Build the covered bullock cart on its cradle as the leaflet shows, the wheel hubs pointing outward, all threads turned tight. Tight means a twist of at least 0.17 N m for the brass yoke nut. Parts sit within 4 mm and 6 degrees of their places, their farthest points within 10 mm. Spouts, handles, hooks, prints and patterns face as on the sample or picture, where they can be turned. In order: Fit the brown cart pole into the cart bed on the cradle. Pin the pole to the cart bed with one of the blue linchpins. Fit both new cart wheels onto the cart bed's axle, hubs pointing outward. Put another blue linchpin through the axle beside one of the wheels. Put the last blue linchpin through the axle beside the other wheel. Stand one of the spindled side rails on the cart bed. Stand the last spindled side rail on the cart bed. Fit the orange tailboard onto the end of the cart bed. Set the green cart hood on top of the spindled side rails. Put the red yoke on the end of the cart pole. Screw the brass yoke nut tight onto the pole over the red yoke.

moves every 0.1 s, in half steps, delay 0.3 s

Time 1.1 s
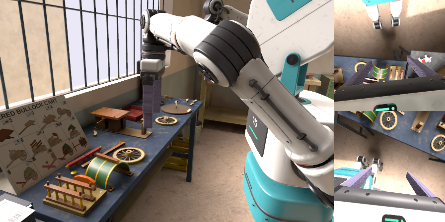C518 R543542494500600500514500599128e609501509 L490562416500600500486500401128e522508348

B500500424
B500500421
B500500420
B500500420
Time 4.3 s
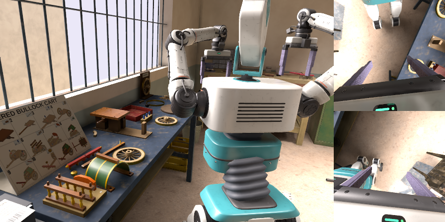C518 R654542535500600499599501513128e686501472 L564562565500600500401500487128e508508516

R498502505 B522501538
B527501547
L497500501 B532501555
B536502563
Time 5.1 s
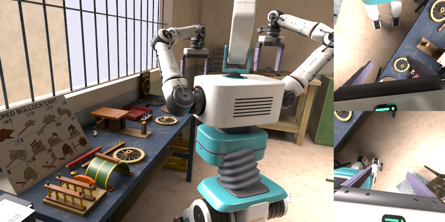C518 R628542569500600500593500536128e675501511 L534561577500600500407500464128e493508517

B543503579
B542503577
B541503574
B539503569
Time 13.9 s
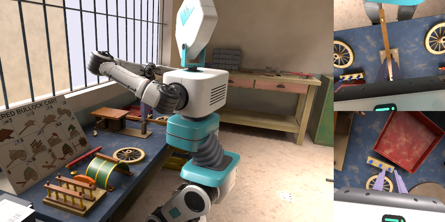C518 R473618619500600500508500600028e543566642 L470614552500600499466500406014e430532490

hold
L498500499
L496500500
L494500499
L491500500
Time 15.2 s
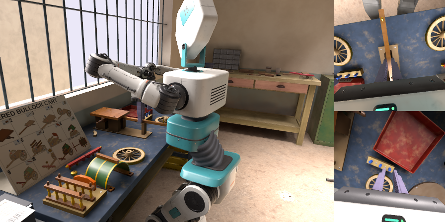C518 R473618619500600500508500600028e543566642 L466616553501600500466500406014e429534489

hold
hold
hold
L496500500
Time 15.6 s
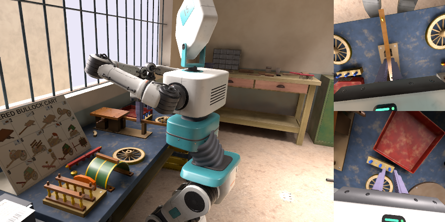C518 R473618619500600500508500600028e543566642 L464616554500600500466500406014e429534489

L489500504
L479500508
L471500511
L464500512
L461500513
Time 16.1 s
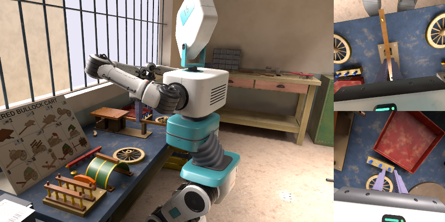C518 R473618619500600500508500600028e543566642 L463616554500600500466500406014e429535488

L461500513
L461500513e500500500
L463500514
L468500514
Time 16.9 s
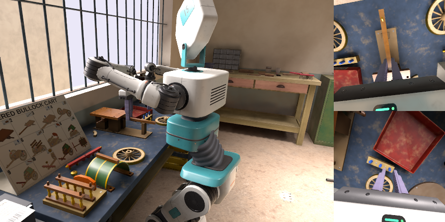C518 R473618619500600500508500600028e543566642 L449616559501600499466500406014e428537488

L480502506
L477502507
L476502509
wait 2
L485500504
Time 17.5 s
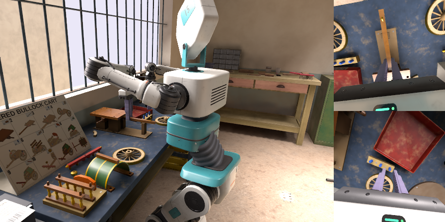C518 R473617619500600500508500600028e543566642 L449616559502600499466500406014e428537488

L493500501503498503517
L495500502
hold
hold
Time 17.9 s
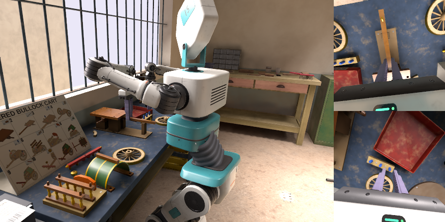C518 R473618619500600500508500600028e543566642 L449616559502600499466500406014e428538488

hold
hold
hold
hold
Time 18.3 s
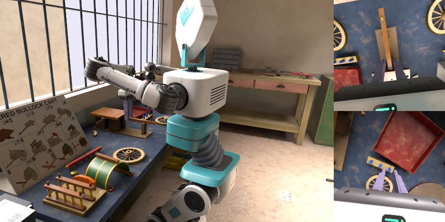C518 R473618619500600500508500600028e543566642 L448616560501600500466500406031e427537488

hold
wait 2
L503500499
hold
L502498501
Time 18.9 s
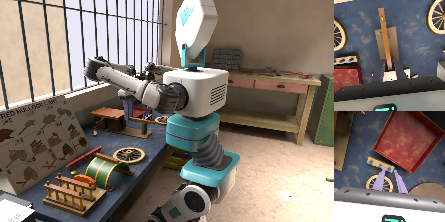C518 R473618619500600500508500600028e543566642 L448616559501600500467500406031e428537488

hold
hold
hold
R500518500 L500492500
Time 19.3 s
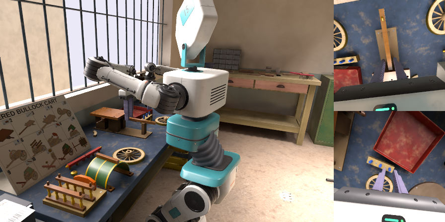C518 R473618619500600500508500600028e543566642 L448616559501600500467500406031e428537488

R502534501 L500478500500500500493
R501536503 L497462497502498501500
R500528500 L491452491508494501469
R500518500 L470456478526482501500
R500512500500502500472 L448468464541470501500e484502359
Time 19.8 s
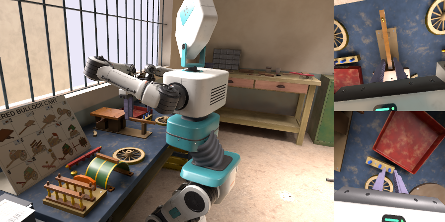C518 R473621619500600500508500600028e543567642 L448613560500600500467500406031e428536488

L437478455550464500500
L437488455552462501500
L435504454552462501500
L433524453550462500500
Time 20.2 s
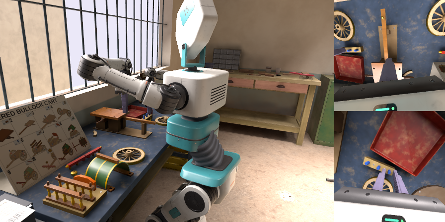C518 R473626619500600500509500600028e544569642 L442604555498598518479517404000e426534470

L433548453548462500500
L436566456548464501500
L445570467540470503500
L453566483532478501500
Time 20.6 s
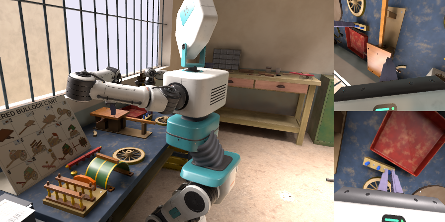C518 R473626619500600500509500600010e544569642 L428605545487584553505554416000e430547435

L464558508520486500500
L473550527508492501500
L477542542
L478538545e461506553
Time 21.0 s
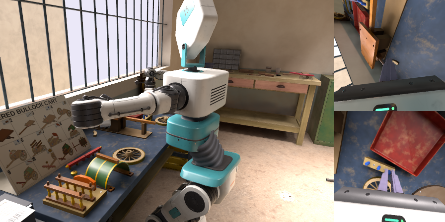C518 R473626619500600500509500600010e544569642 L416620538473565571522576439000e441561417

L477530538500500500500e471508546
L473522525e481506533
L470512509
L467506496
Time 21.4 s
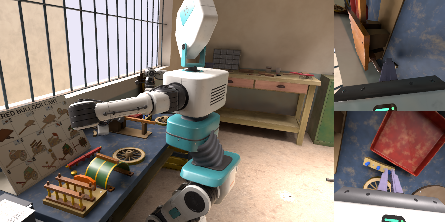C518 R473626619500600500509500600010e544569642 L411630546470562573523579443000e434564426

L466506492
L469506491
L475506491
L483506495
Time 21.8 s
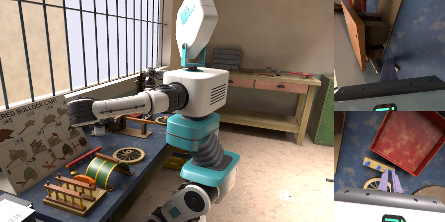C518 R473626619500600500509500600010e544569642 L405632549470561573523579443000e432564430

hold
hold
hold
R500492500 L505500489
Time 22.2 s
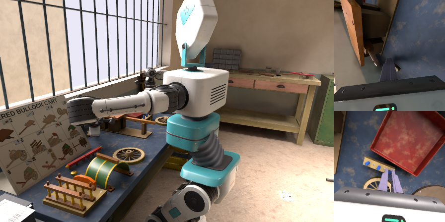C518 R473626619500600500509500600010e544569642 L400632548470561573523579443000e431563430

R500482500 L512492479
R500466500 L524476465
R499454497 L532462453
R490444487 L536458448496496500500
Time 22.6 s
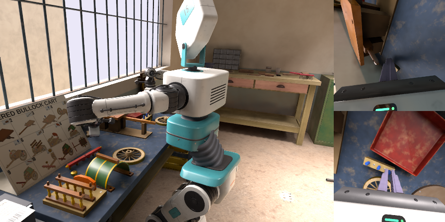C518 R473625619500600500509500600010e544569642 L400632546470562573523579443000e432563429

R478442471e466458492 L535464450488488497500
R458448442e444444479 L533478456477476492500e513494482
R440454419e422442463 L529490460467464490500e476478529
R432458406e412454452 L525496463458456490500e449462565
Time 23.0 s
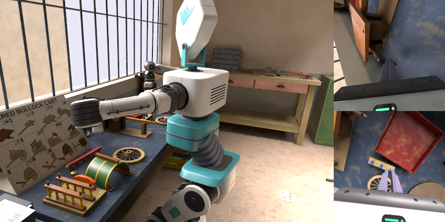C518 R472614617500600500509500600010e542565642 L407624536468563570525577442000e439561419

R429460405 L523494462456452491500e438454595
R429462405 L529496460457452489500e443450608
R429460403e424452425 L535496456457452489510e452448617
R429466403e431456419 L544498450454450490509
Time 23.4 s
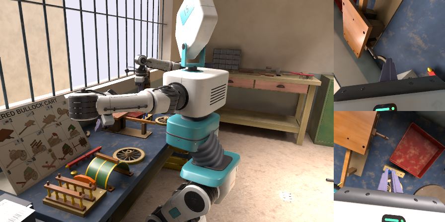C518 R459604599501600500509500600010e526553635 L413622528458580542547559434000e436556423

R430474406e431472410 L559498441454450490518
R434490412 L574500432457452489500
R443504422 L588502425457452489531e492476591
R464516453 L596502422455452489500e503462591
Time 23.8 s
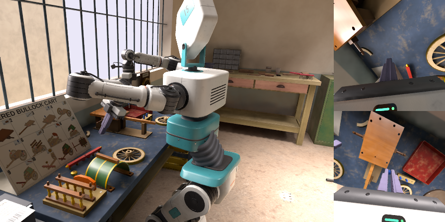C518 R444596578501600500509500600010e508545618 L422621517457590498574534441000e426546447

R487520485 L598500421455452489528e509464583
R499514502 L597500425458452490500e507488564
L590500431462456492504e499514546
L567502449471468491500e498518530
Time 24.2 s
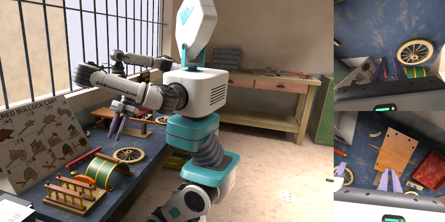C518 R434598564501600500509500600010e498543601 L441621501472585456593511464041e424540467

L542502469481480494500
R500500500 L522500486
L506500496498496499500
hold
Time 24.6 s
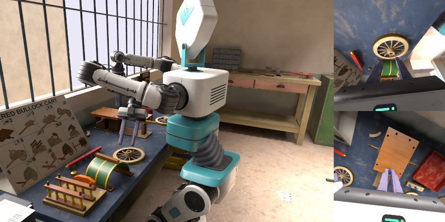C518 R434599565500600500509500600010e498544602 L457621488492572431599500489046e425540478

hold
hold
hold
hold
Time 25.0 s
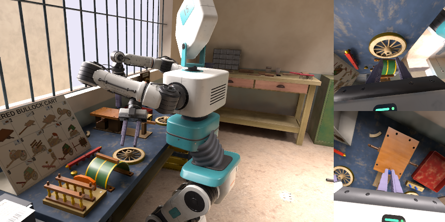C518 R434599565500600500509500600010e498544602 L459621487495571429600499492046e425541479

L498502499
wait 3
R500502500
R498506499
R498510499
R500512500
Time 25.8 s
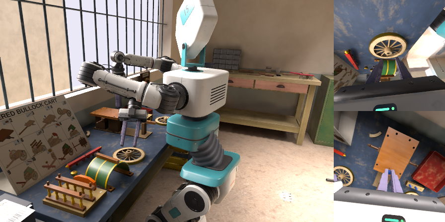C518 R434599565500600500509500600010e498544602 L459621487495571429600499492046e424541478

R500516500
R499520502
R500524500
R502528501 L500500500
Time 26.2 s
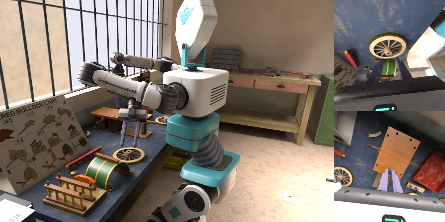C518 R433601565500600500509500600010e498545602 L459621487495571429600499492046e424541478

R500532500
R500532500
R500528500
R500522500
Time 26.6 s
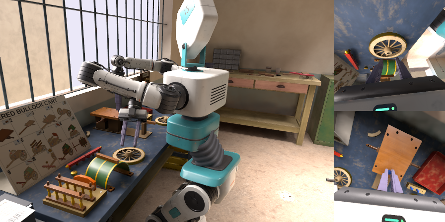C518 R433605565499600500509500600010e498547603 L459621487495571429600499492046e424541478

hold
hold
R500520500
R500522500
R500524500
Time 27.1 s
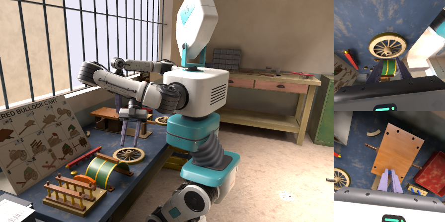C518 R433607565500600500509500600010e497549603 L459621487495571429600500492046e424541478

hold
hold
R500514500
R500506500501498498516
R500504500
R500504500500500500500
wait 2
R500500500
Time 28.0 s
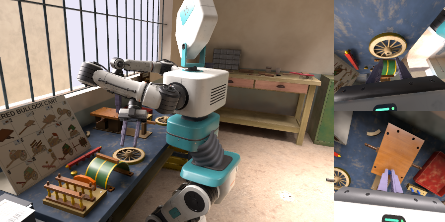C518 R433607565500600500509500600010e497549603 L459621487495571429600499492046e424541478

hold
hold
R500490500
R500478500
R502462501500502500500
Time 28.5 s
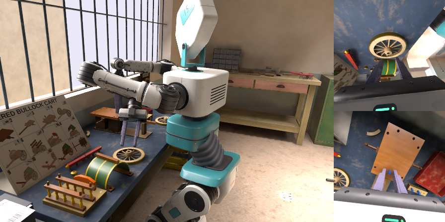C518 R433608565500600500509500600026e497549603 L459621487495571429600499492046e424541478

R510454507502506501500
R533470524506526505500
R558494541514546508500
R575512553517558510500
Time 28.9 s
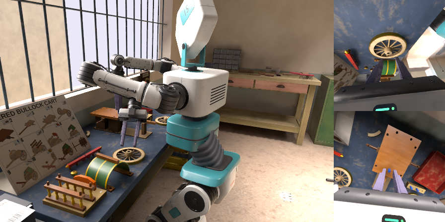C518 R434602565500600500510500599026e498547603 L459621487495571429600499492046e424541478

R582524556517564510500
R586530558517566510500
R588532559517568510505
R588532559519568511500
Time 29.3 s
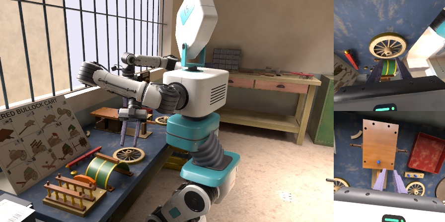C518 R447601574495599512544492590026e505543613 L459621487495571429600499492046e424541478

R588534559519566511509e543486532
R588534559517566510500e542488529
R589534557517566510510e538486523
R589534555517566510500e537484521
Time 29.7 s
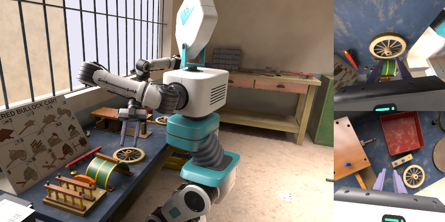C518 R466608587495596528582488556026e516542625 L459621487495571429600499492046e424541478

R590532553517566510505e536476514
R588532552517564510500e533484515
R581528549517560510500e531500518
R561522536512546508500e524508515
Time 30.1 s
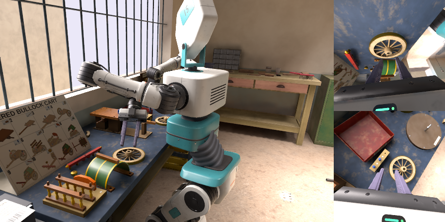C518 R485615599504591541599492509045e525539631 L459621487495571429600499492046e424541478

R539514522507528503500
R517506510504514502500
hold
R500500500
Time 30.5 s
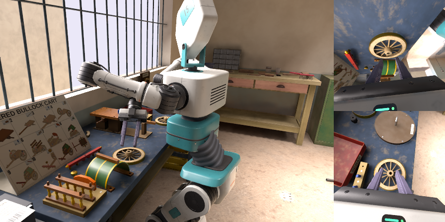C518 R500621608515587546595500470045e532538634 L459621487495571429600499492046e424541478

hold
R500502500 L500502500
R500516500 L502516501
R503530499501500498500 L503528503500502500500
R501532498 L501530503
R500528500 L501526503
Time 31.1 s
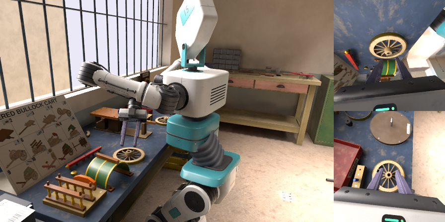C518 R502621609517587547594500466045e533538635 L459621487495571429600499492046e424541478

R500524500 L500522500
R500520500 L500520500
R500514500 L500514500
R500510500 L500508500
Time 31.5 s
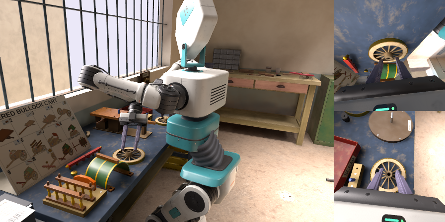C518 R502627609517586547594500466045e530542635 L459627487494571429600499492046e424545481

L500504500
hold
hold
R500500500500500500460 L502500501500500500460
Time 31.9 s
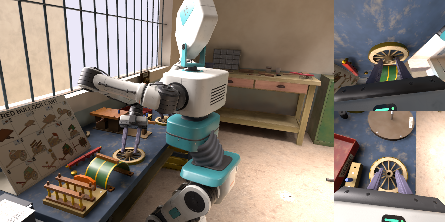C518 R502631609517587547594500466045e529544635 L459630487494571429600499491046e424547482

R500500500500500500460 L500500500500500500460
R500500500500500500460 L500500500500500500460
hold
R500500500500500500471
L500500500500500500469
hold
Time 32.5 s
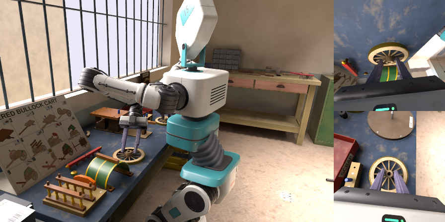C518 R502631609517587547594500466029e529544635 L459631487494571429600499491046e424547482

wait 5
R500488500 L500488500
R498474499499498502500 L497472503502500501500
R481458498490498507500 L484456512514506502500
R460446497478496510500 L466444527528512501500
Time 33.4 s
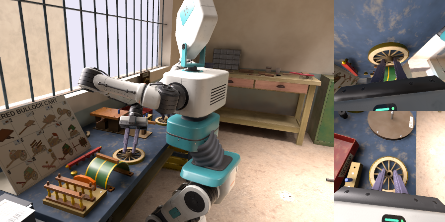C518 R502631609517587547594500466029e529544635 L459631487494571429600499492029e424547482

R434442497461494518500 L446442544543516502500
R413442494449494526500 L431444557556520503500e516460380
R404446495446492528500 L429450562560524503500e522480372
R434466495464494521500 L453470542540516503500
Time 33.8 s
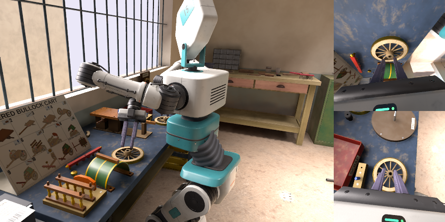C518 R498623609513591540595501468030e536540637 L456622490491578438599501487030e424540474

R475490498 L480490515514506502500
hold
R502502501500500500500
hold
